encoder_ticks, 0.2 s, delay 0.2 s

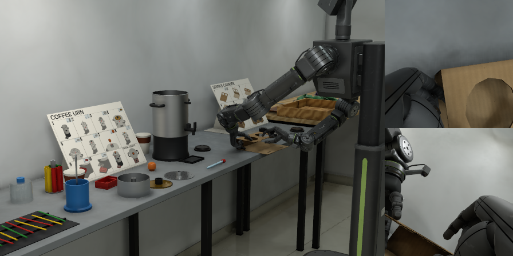R joints 12 32 -75 90 -96 -63 134, 435 -61 54, 84 29 -45, 46 1 89, 13, tips 13 21 104, 13 56 105, 6 37 59, -8 34 52, -18 33 49. L joints 47 21 -66 61 84 -66 55, 490 22 34, -62 -63 -47, -61 1 79, 31, tips 13 -9 105, 13 -69 106, 5 -37 63, -8 -34 55, -18 -33 50. Torso joints 766. Base. Camera -776 2280 641, 56 -80 -20, -82 -58 0
2186,2415,1192,3077,950,1337,3576,13,13,21,104,13,56,105,6,37,59,-8,34,52,-18,33,49,2588,2282,1293,2747,3008,1294,2669,31,13,-9,105,13,-69,106,5,-37,63,-8,-34,55,-18,-33,50,766,0,0,2048

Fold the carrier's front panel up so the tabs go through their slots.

2139,2472,1151,3190,999,1422,3554,12,13,21,104,13,56,105,6,37,61,-8,34,55,-18,33,49,2586,2276,1291,2733,3009,1292,2662,48,13,-6,105,11,-97,99,5,-37,63,-8,-34,56,-17,-33,51,766,0,0,2048
